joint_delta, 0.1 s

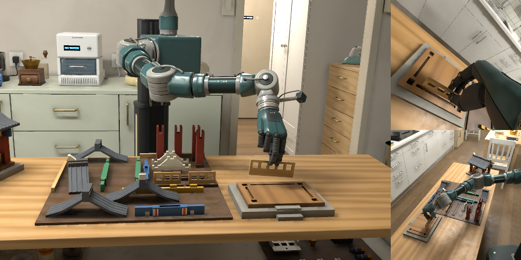R joints 79 9 -76 56 37 -84 70, 738 -30 104, 0 -6 -100, 90 -43 3, 1, tips 15 38 124, 23 54 126, 6 54 125, -10 42 56, -22 42 51. Torso joints 638. Base. Camera 1594 -815 480, -82 51 -25, 52 85 3

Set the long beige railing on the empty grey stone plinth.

R495492497488493508502499t501514495i499492496m500493497r500500500l501499501 B500500500
